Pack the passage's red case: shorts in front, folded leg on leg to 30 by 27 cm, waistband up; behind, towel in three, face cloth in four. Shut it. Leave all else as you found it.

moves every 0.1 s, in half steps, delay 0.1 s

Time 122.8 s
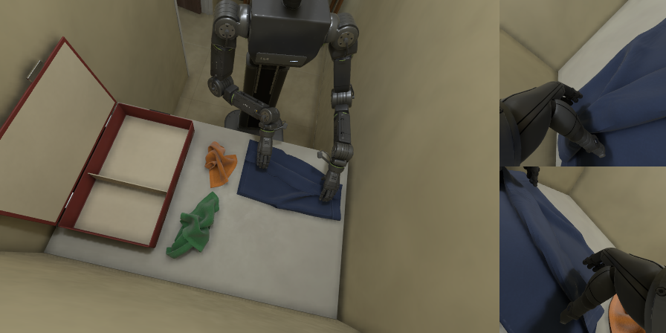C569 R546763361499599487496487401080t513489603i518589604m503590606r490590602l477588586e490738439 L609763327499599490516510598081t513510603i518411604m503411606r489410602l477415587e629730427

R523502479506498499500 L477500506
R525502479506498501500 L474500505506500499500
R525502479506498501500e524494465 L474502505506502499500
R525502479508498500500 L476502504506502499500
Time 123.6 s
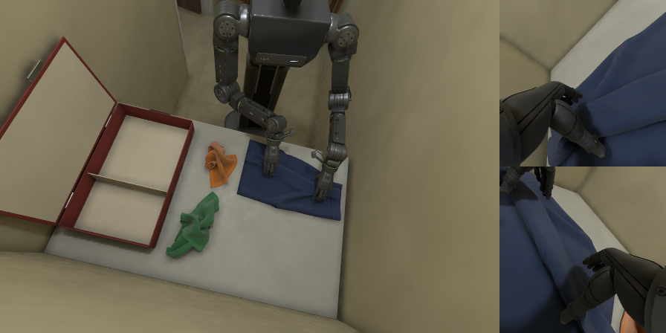C569 R553764354500600495499495400080t513489603i518589604m503590606r490590602l477588586e498737430 L603764328500600496518504598081t513510603i518411604m503411606r489410602l477415587e625731425

R507504493 L491504504504500499500
R503506495504500499500 L493504503
R502506498 L494504501
R502506500 L494504501502500500500
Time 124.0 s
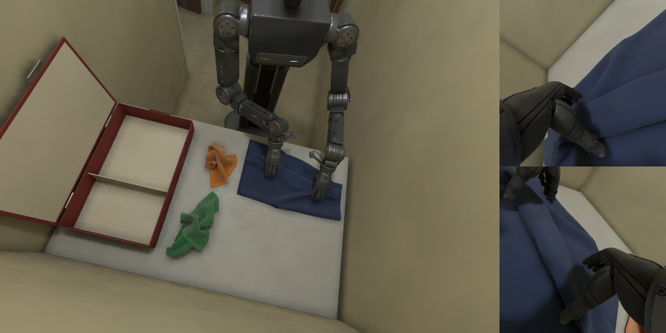C569 R555765352500600498500498400080t513489603i518589604m503590606r490590602l477588586e499736427 L601765329500600498517502598081t513510603i518411604m503411606r489410602l477415587e624731424

R502506500 L496504501
R502506500 L496506503
R502506498 L496506503
R502506500 L496506503
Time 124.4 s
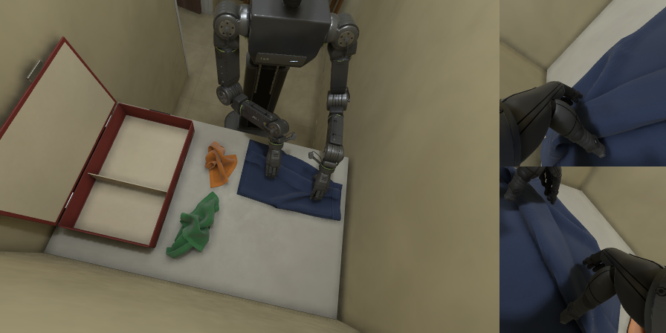C569 R556766352500600499500499400080t513489603i518589604m503590606r490590602l477588586e500736427 L600766329500600499517501598081t513510603i518411604m503411606r489410602l477415587e624731424

R500506500502500500500 L496506503
R500506500 L496506503
R500506500 L498506502502500500500
R500506500 L498506502
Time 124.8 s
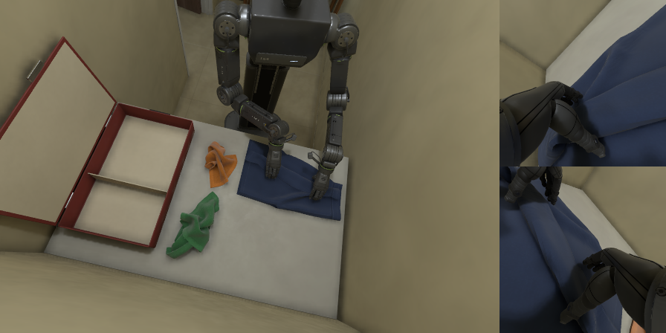C569 R556768352500600500500500400080t513489603i518589604m503590606r490590602l477588586e501736427 L600767329500600499518501598081t513510603i518411604m503411606r489410602l477415587e623731424

R498506502 L498506500
R498506502
R498506502 L498504500
L498502502
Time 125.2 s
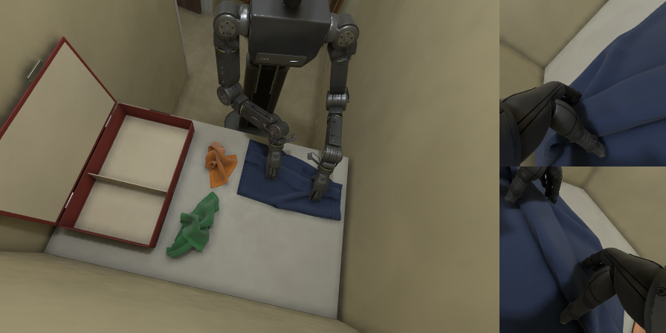C569 R556769352500600500500500400080t513489603i518589604m503590606r490590602l477588586e501736427 L600769329500600500518500598081t513510603i518411604m503411606r489410602l477415587e623731424

hold
hold
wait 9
R498502502
R498504502
